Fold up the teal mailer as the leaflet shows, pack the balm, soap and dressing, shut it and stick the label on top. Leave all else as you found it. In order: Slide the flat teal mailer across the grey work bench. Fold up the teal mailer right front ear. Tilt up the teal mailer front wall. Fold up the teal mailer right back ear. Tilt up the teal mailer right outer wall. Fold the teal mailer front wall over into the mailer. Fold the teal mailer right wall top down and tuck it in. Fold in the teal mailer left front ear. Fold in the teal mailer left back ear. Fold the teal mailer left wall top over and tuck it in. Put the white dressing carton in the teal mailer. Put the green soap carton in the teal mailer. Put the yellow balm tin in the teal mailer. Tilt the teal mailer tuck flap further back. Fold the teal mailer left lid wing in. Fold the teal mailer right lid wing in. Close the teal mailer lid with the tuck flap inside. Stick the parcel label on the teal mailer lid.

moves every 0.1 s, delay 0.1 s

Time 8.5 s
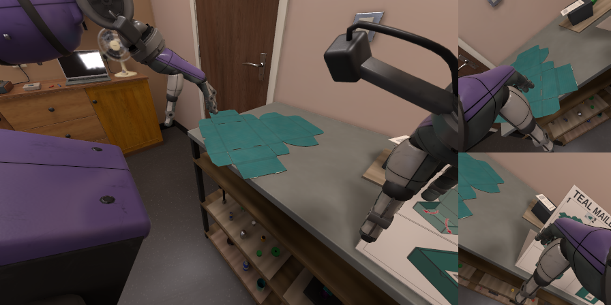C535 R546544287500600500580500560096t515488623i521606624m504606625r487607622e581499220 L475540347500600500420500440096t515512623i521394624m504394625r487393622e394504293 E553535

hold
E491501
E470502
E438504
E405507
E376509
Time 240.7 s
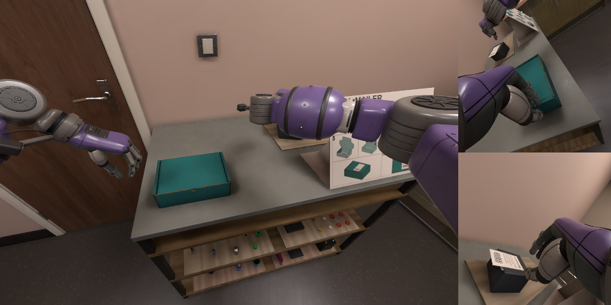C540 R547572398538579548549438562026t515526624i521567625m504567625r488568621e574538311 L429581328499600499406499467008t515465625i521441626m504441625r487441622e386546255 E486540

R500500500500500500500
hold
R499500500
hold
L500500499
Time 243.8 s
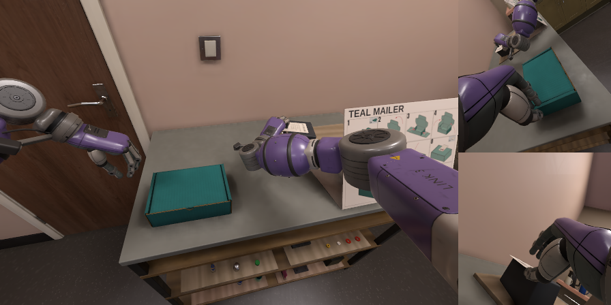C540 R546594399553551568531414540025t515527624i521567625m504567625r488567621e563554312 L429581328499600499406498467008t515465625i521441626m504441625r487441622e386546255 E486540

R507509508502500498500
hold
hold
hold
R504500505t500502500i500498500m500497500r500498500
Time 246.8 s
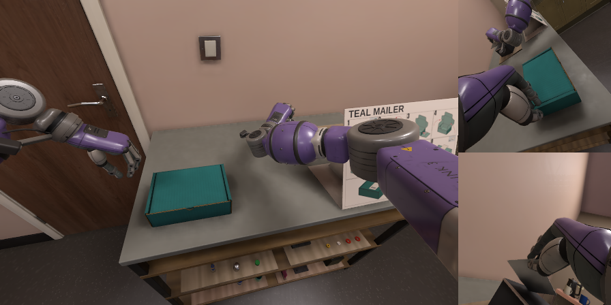C540 R551578405554547570529412537000t515542623i521553625m504554624r488551622e566547312 L429581328499600499406499467008t515465625i521441626m504441625r487441622e386546255 E486540

R498473498e508485500
R499483499
hold
hold
hold
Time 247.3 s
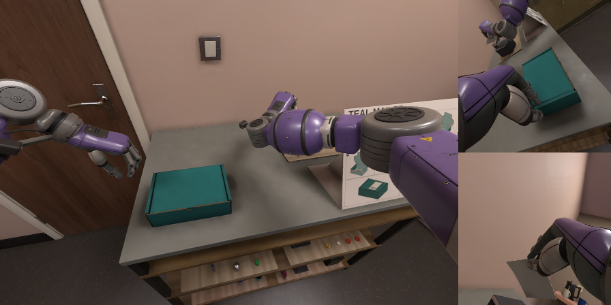C540 R551571405554547570529412537000t515542623i521553625m504554624r488551622e568543312 L429581328499600499406498467008t515465625i521441626m504441625r487441622e386546255 E486540

R490501488501492501500
R480501476502485502500
R477501470502482503500
R476502470501481503500e523495491
R476503471501481503500
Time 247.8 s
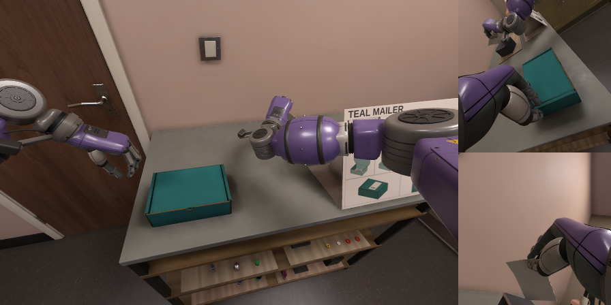C540 R542571396537547580524412541000t515542623i521553625m504554624r488551622e576543310 L429581328499600499406499467008t515465625i521441626m504441625r487441622e385546255 E486540

R476502473502482504500t501506498r500497499
R476502472502481504500
R476502472502481503500
R476502472502481503500e513498492
R476502473501482503500e511497493
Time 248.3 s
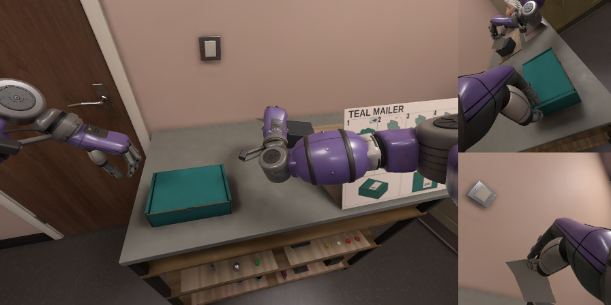C540 R526572379502545589513412545000t515542623i521553625m504553624r487550621e587541303 L429581328499600499406499467008t515465625i521441626m504441625r487441622e385546255 E486540

R476502473501482503500e510499493
R476503472502481503500e511501492
R477502474502481503500e509502493
R477502475501482504500e508502494
R476502474501482504500e506503495
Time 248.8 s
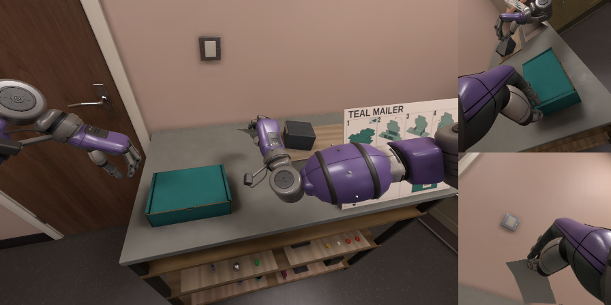C540 R514573366473542586504411545000t515542623i521553625m504553624r487550621e592541300 L429581328499600499406498467008t515465625i521441626m504441625r487441622e386546255 E486540

R476502474502482503500e504501497
R476503474502481503500
R476502474502481503500
R475502474501481503500
R475502475501481503500e502508497
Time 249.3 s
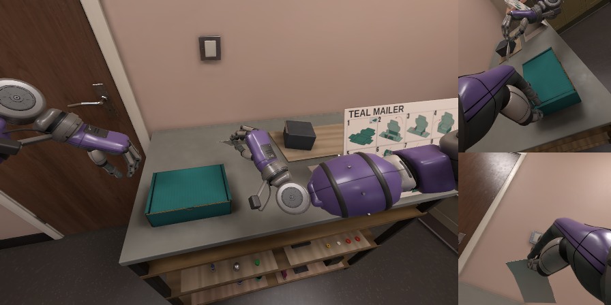C540 R500574352443537573494409542000t515542623i521553625m504553624r487550621e594543299 L429581328499600499406498467008t515465625i521441626m504441625r487441622e386546255 E486540

R475502475502481504500e499509499
R476503475502481504500e496506502
R476502475502482503500e493503505
R475502475502482503500e491502507
R475502475501481503500e488503508
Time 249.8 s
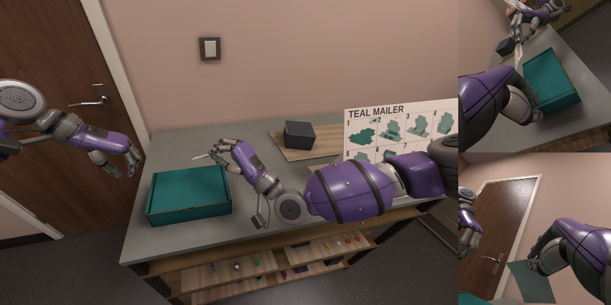C540 R484575336418531548486407535000t515542623i521553625m504553624r487550621e591546300 L429581328499600499406498467008t515465625i521441626m504441625r487441622e386546255 E486540

R477502477501482503500e487502509
R485501485501489502500
R495500495
hold
hold
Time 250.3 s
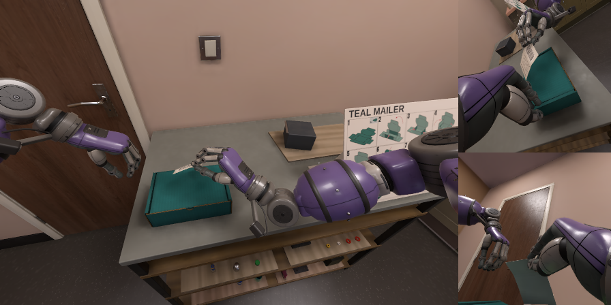C540 R477575329410528534483406531000t515542623i521553625m504553624r487550621e587547302 L429581328499600499406498467008t515465625i521441626m504441625r487441622e386546255 E486540

R500500501t500506498r501497499
hold
hold
R500499501
hold
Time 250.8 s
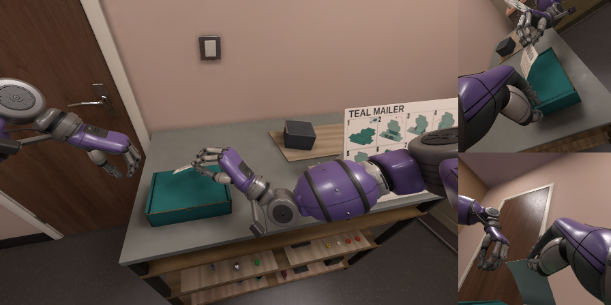C540 R477575329410528534483407531000t515541623i521553625m504553624r488549621e587547302 L429581328499600499406498467008t515465625i521441626m504441625r487441622e386546255 E486540

hold
hold
R499508502501500501500t500505499i500495498
R498515504501500502500t500504499r500499499
R500517502t500503499m500501500
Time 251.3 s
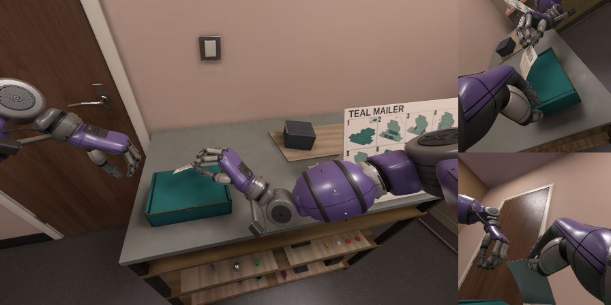C540 R477578330410526535484406530000t515541624i521553625m504553624r488548621e586549303 L429581328499600499406498467008t515465625i521441626m504441625r487441622e385546255 E486540

R502516499i500496499
R504515495499501499500i500497499r500501500
R505514494499501497500
R505514494499500497500t500503499i500498499m500500501
R505515494498500497500r500501500e501501499
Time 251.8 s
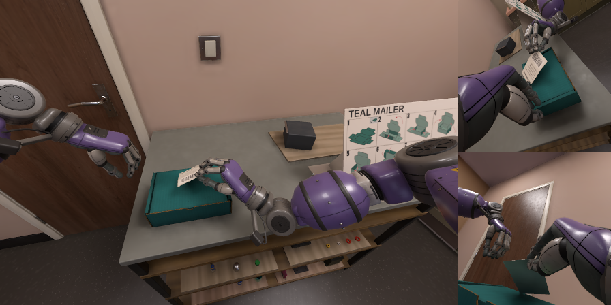C540 R479586328411529535482407531000t515541624i521553625m504555624r488549621e586553302 L429581328499600499406498467008t515465625i521441626m504441625r487441622e386546255 E486540

R504515494498500497500e500502499
R503514495499500497500e503506496
R503516496499500496500e506510493
R503514497498501496500t499503499r500501501
R502508498
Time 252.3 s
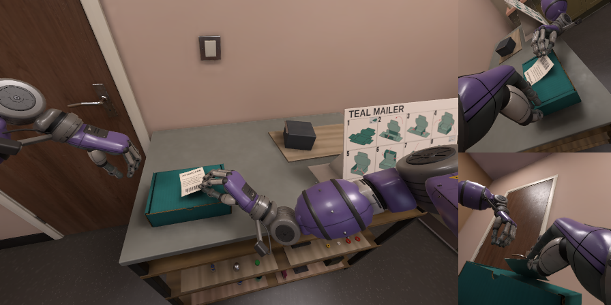C540 R481594326413535534477409535000t515541624i521553625m504555625r488550621e587556300 L429581328499600499406498467008t515465625i521441626m504441625r487441622e385546255 E486540

hold
R500501500r500499499
Rt500502499
hold
hold
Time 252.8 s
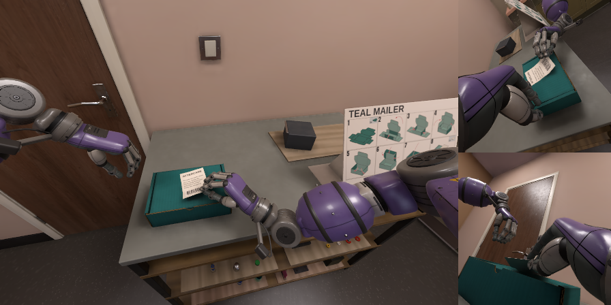C540 R481595325413536534477409535000t515540623i521553625m504555625r488550621e587556300 L429581328499600499406498467008t515465625i521441626m504441625r487441622e386546255 E486540

hold
R500500499r500501500
hold
Rt500503500r500501501
Rm500499499r500501501
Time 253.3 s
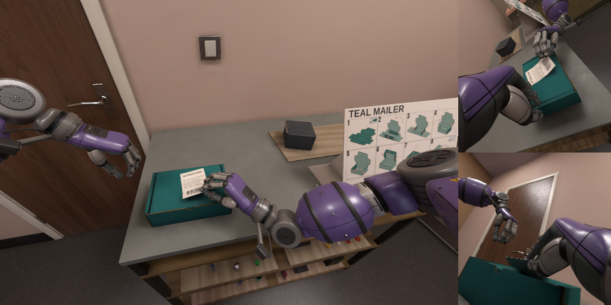C540 R481595325413536534477409535000t515540623i521552625m504555625r488551621e587556300 L429581328499600499406498467008t515465625i521441626m504441625r487441622e386546255 E486540

hold
R500500500500502500500
R499500499500506500500t500503499
R498500498500509500500
R498500497500511500500
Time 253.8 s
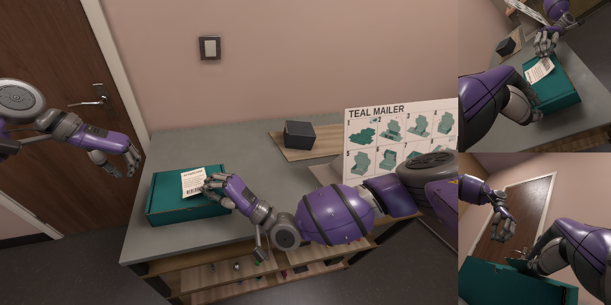C540 R481595325416536541479409537000t515541624i521553625m504555625r488552622e587558299 L429581328499600499406498467008t515465625i521441626m504441625r487441622e386546255 E486540

R499500498500509500500
hold
hold
hold
L516504505500501500500
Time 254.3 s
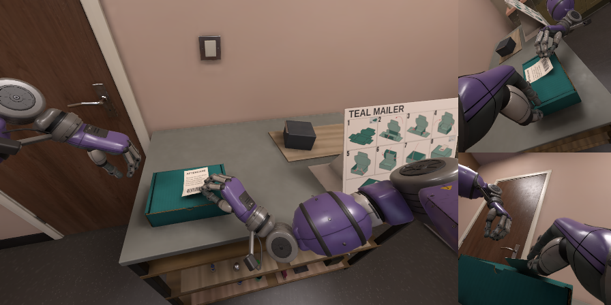C540 R481595325420536547482409538000t515541624i521553625m504555625r488552622e586561299 L429581328499600499406498467008t515465625i521441626m504441625r487441622e386546255 E486540

L533507509
L544510512500502500500
R500500500 L547510514501502500500
L548511514501502500500e522504524
L547511514501502500500e523502524
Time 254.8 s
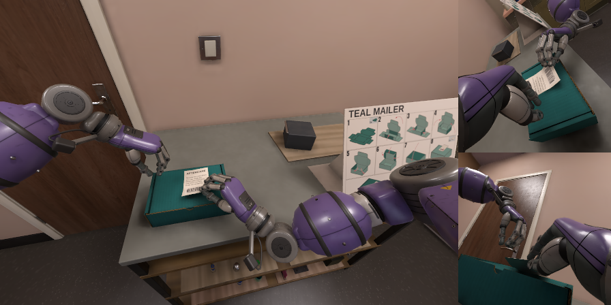C540 R481595325420536547482409538000t515541624i521553625m504555625r488552622e586561299 L450586335498600500405498470008t515465625i521441626m504441625r487441622e395549266 E486540

Rt501504499 L548511514501502500500
L545512513501502500500
L534516509
L519522505
L507520502
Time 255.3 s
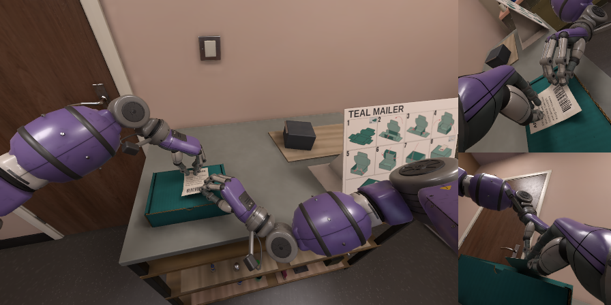C540 R481595325420536547482409538000t515541624i521553625m504555625r488552622e586561299 L470594340498600501404498472008t515465625i521441626m504441625r487441622e406553275 E486540

L502515501
L499510500
Rt501503499i500498500 L499510500
R500498500t501501500i500499500 L499509499500500501500
R500497501t501501500i500501500m500501500
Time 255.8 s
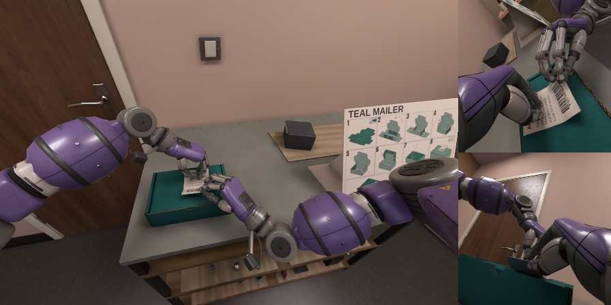C539 R481595325420536547482409538000t514539625i521552625m504554624r488552622e586561299 L471598341498600502404499472008t515464625i521442625m504441625r487441622e407555276 E486540

R500495501t501500500i500502500m500502501r500502500 Lt499501500
R499496501t501500499i500504500m500503500r500503500
R499496501t502499499i500504500m500504500r500504500
R500496501t502502499i500502500m500501500r500501500
R501495499496500498500t502496499i500506500m500506500r500508500
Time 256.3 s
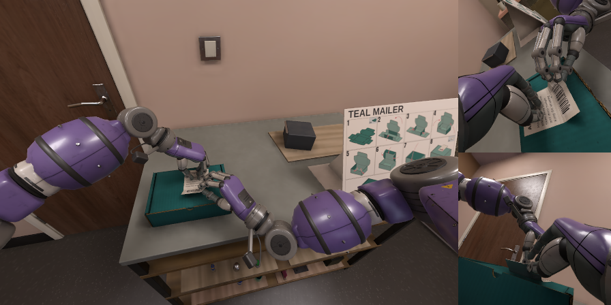C539 R480593326420536547482409538007t513535625i521556625m504558624r488555622e586560299 L471598341498600502404499472008t515465624i521442625m504442625r487441622e407555276 E486540

R502495497491500496500t503493499i500509501m500508501r500509500 Li500498501
R504495494489500494500t503492498r500509500
R505494491488500493500t504497498i500505500r500506500e512483497
R506493489488500494500t505500498e512483497
R506494489489499495500t505503499e511485496
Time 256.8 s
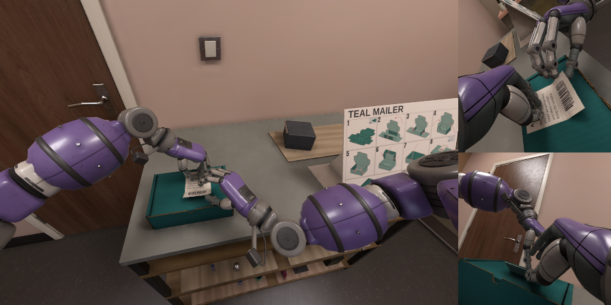C539 R482592323424551540474420554028t512522624i521565625m504566625r488566621e591554298 L471598340499600501404499473007t516464624i521443625m504442625r487441622e407555275 E486540

R504496492492499497500t506505499 Li500497500
Rt500504501 Lt498502500
R500501501499500499500t498502501 L497509501t498502500
Lt497503500i500497501
Lt498502501
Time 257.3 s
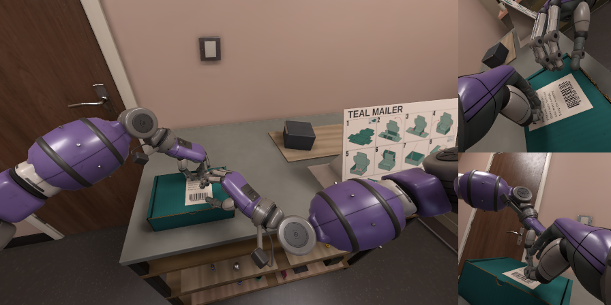C539 R483591321425556536471424559023t516527624i521565625m504566625r488566621e593551297 L471598341498600502404499473007t516464624i521442625m504441625r487441622e407556276 E486540

Lt499496499i500501500m500501500
Lt500491497i500504499m500502499
R499501502 Lt500487496i500506498m500503499
Lt501491497i499505498
Lt500497499i499503499m500501500
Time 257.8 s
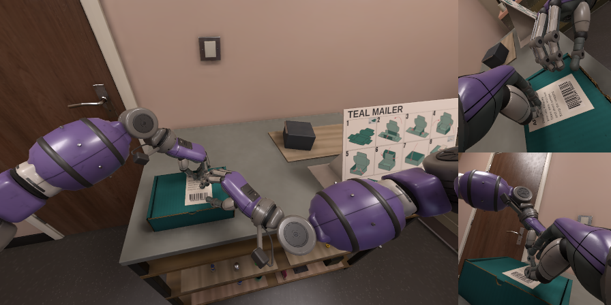C539 R483591321425556536471424559023t515527624i521565625m504566625r488566621e593551297 L471598341499600502404499472000t516455621i521444624m504444624r487441622e407556276 E486540

Lt499511504i500497502m500497502
Lt499510503
Lt500509503i500497502m500496502
R503500503501500497500 Li500496502
R509499506502500491500 Lt500505501m499496501
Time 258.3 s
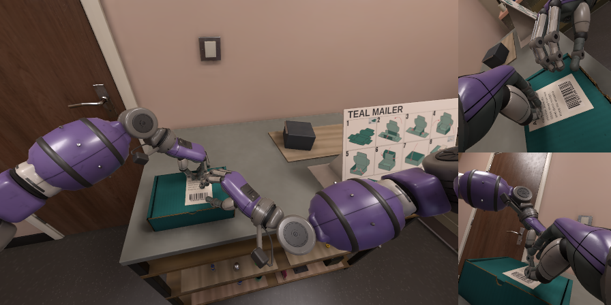C539 R483591321426556536471424559023t515527624i521565625m504566625r488566621e593551297 L471598341499600502404500472004t515462624i521443625m504443625r487441622e407556276 E486540

R514498508503500486500 Lt500505501
R515497508503499484500 Lt500505501i500496501m499497501
R516497508503499484500 Li500495501
R516498508503499484500 Lt500504501
R514500507502500485500 Lm500498501
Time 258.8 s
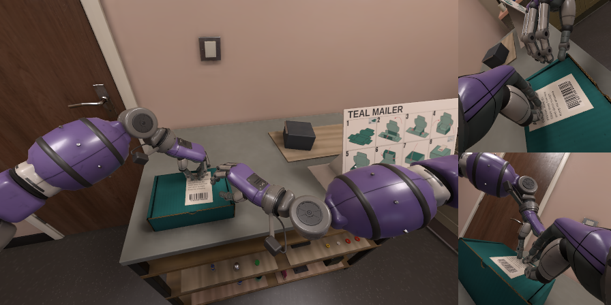C539 R492590325444573539450432554023t515527624i521565625m504566625r488566621e600541293 L471598341499600502404499473007t515464624i521443625m503441625r487441622e407556276 E486540

R512504506502500487500 Li500495502
R508508504502499492500 Lt500505502
R504512503501500496500 Li500494502m501499502
R501514502
R499514501 Lt500505501
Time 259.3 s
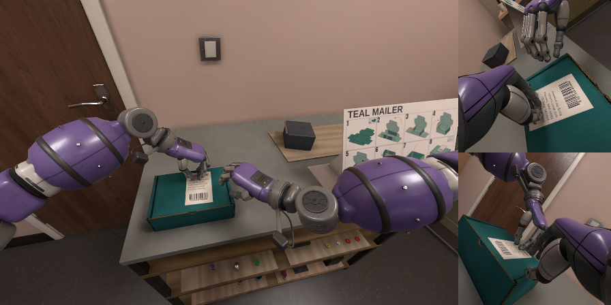C539 R496594326454579541441438552023t515527624i521565625m504566625r488566621e601539292 L471598341499600502404499472008t515464625i521442626m504440626r487441622e407555276 E486540

R499511501 L498509497i500494501
R500507501 L500509493t499505501m500499501
Rt499494502 L502509489
R500504501t499492503 L504509487
Rt498491503 L504508485
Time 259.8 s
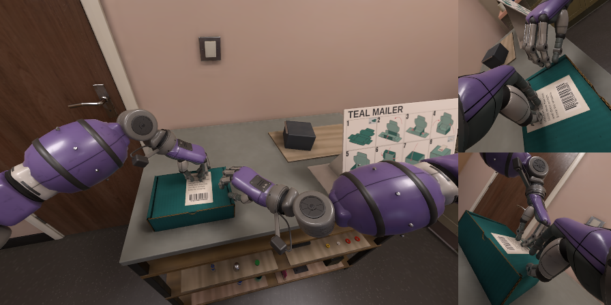C539 R496597326454579541441438552017t516534623i521565625m504566625r488566621e601541293 L472598339498600503404499472011t512466625i521440626m504441626r487441622e406556275 E486540

Rt498489503 L504508484t503502500i501497501m499499500
Rt498487503 L503508482t504501500
Rt498486503 L503508480t505500500i501499501e490502491
Rt498485502 L503508479t504499500e490501491
Rt498484502 L503508479
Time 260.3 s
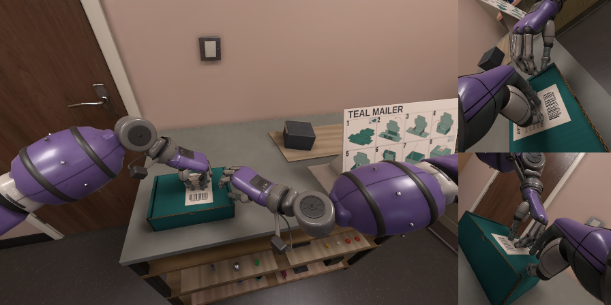C539 R496596326454579541441438552017t516534624i521565625m504566625r488566621e601541293 L474598330498600503404499472012t515468625i521440626m504441626r487441622e402556271 E486540

Rt498483502 L503508480t502498499i501498500
Rt498483502 L503508479
Rt498482502 L502507484t501505499i501491500m500494500r500494500
Rt498481502 Lt500508500i500488500m501490500r500493500
Rt498480502 L500506498t500509500i500487500m501489500
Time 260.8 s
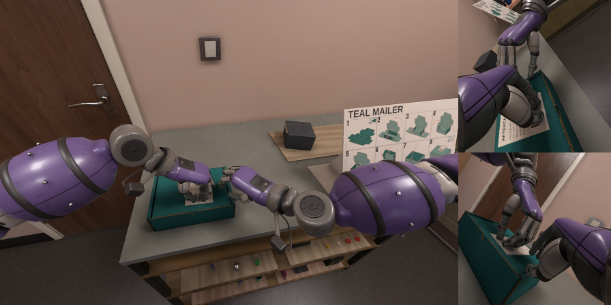C539 R496596326454578541441438552019t515532623i521565625m504566625r488566621e601541293 L476599322498600502404499472014t517468623i521439624m504438624r487437622e399557267 E486540

Rt498480502 Lt499509501i500488501m501491501
Rt498479502 L500505501i500491502m500494501
L500505502t499498500i500497501m500498501
Rt498478502 L499506507t499498500i500497501
L497506515t499499500i500498501r500498500
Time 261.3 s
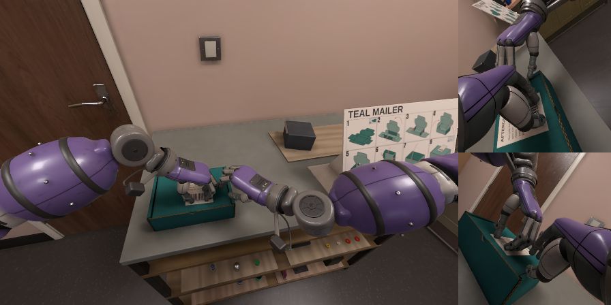C539 R496596327454578542441438552020t515531623i521565625m504566625r488566621e601541293 L476599323498600502404499472025t517472624i521433624m505432624r487434622e399557268 E486540

Rt499477503 L496506521t498504501i500496501m499497501r500495500
L495506524t498506501
Rt499476502 L494506525t498510501i499493501m499493501r500494500
L493506527t497510500i499492501m500493501
Rt499475502 L494506526t496509500i499492501m500493501
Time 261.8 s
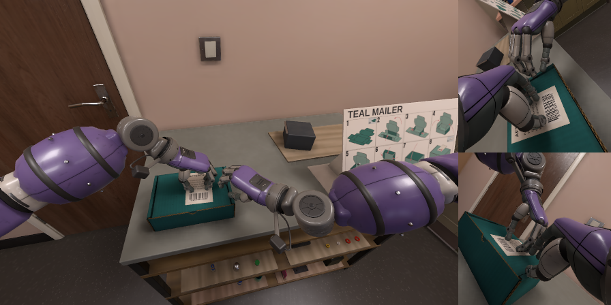C539 R496596327454578542441438552020t515531624i521565625m504566625r488566621e601541293 L474598334499600501404499473035t517478624i521429625m504428625r487427622e404557273 E486540

Rt499475502 L494506525t497506500m500495501
Rt499474502 L495506519500499501500t498503500i499494501
L496506511
Rt499473501 Lt500495500i499501500m500499501
Lt501487499i499506500m500502500
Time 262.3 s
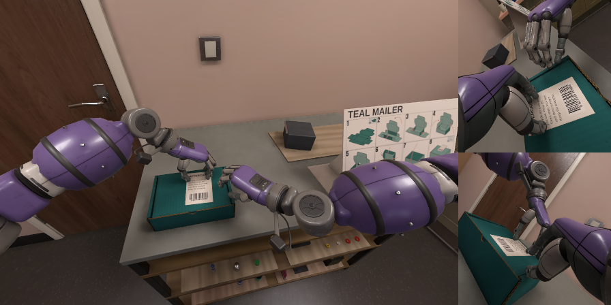C539 R496596327454578542441438551021t515530624i521565625m504566625r488566621e601541293 L473598341499600501404500472044t514484624i521425625m504425625r487426622e408556276 E486540

Lt502479496i499511498m500505499
R501503500 L499502501t502483497i500509498
R502494500t498473501 L497493501t501498499i500504499m500501500r500499499e497491502
R507485500 L492483497t499513502i500495501m500497501r500498499
R516480500 L483477490t499516503i500491502m500495501
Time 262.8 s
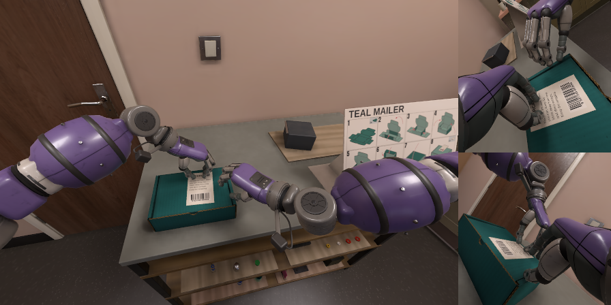C540 R496593326454579541441438552033t515518625i521565625m504566625r488566621e601539292 L472596341498600501404499472022t516467622i521432624m504428624r487426622e408554276 E486540

R526477500t499492500 L474478483r500498500
R534477500t501515500 L467481479
R535480500t501522500 L464483477
R531484499t501520499 L464483478
R521489500t501512499 L465484479
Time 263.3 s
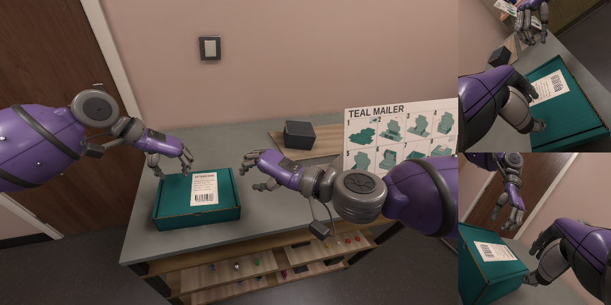C540 R511582326454579541441438552031t514520626i521565625m504566625r488566621e614535274 L457585331498600502404499472042t515482625i521424626m504424625r487424621e396550267 E486540

R510495500 L468486481e480490477
R502499500 L478491487
L490496495
L498500499
hold
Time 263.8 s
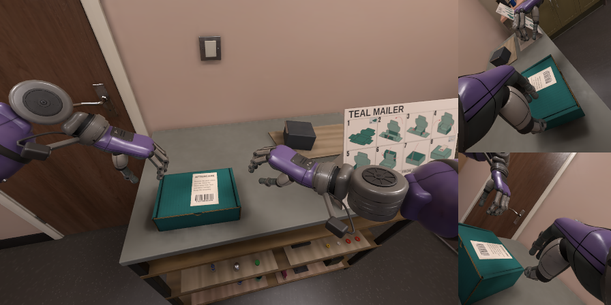C540 R515580326454579541441438552023t515528625i521565625m504566625r488566621e618536266 L445580324498600501404499472042t515482625i521424626m504424625r487424621e387547257 E486540

hold
hold
hold
hold
hold
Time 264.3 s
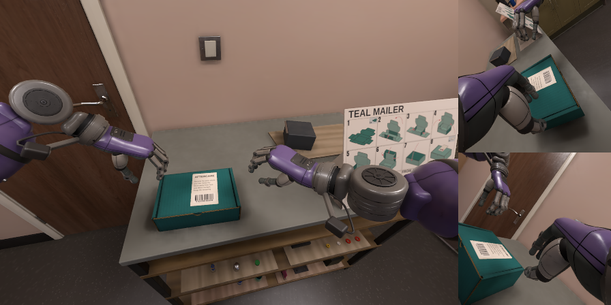C540 R515580326454579541441438552023t515528625i521565625m504566625r488566621e618536266 L445580324498600501404498472042t515482625i521424626m504424625r487424621e387547257 E486540

hold
hold
hold
hold
hold
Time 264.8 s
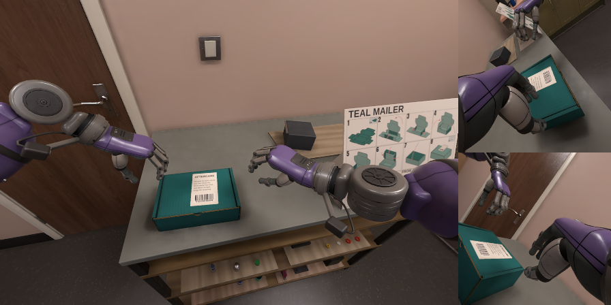C540 R515580326454579541441438552023t515528625i521565625m504566625r488566621e618536266 L445580324498600501404498472042t515482625i521424626m504424625r487424621e387547257 E486540

done
